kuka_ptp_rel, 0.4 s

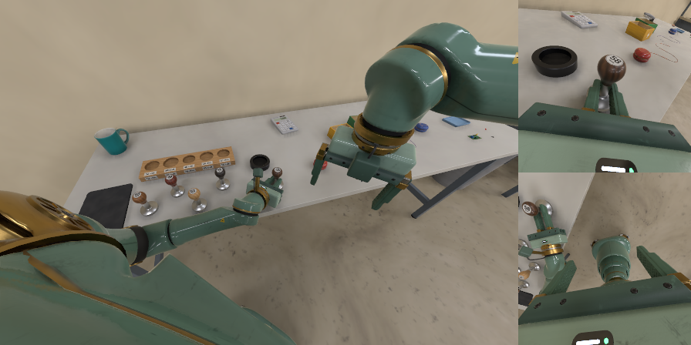R joints 117 14 -95 102 -105 104 -126, 412 -5 244, 0 0 -100, 0 -100 0, 110. L joints 14 31 -39 114 -13 -60 -101, 532 190 31, 94 -1 -35, -1 -100 0, 17. Torso joints 308. Camera 147 40 523, 58 34 -74, 50 -87 0

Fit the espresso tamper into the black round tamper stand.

R: PTP_REL {A1 0.00, A2 0.02, A3 0.01, A4 0.07, A5 0.00, A6 -0.01, A7 0.05}
L: PTP_REL {A1 0.47, A2 -0.14, A3 2.34, A4 2.78, A5 4.37, A6 -3.18, A7 -2.74}
L: GRIP(0.0)
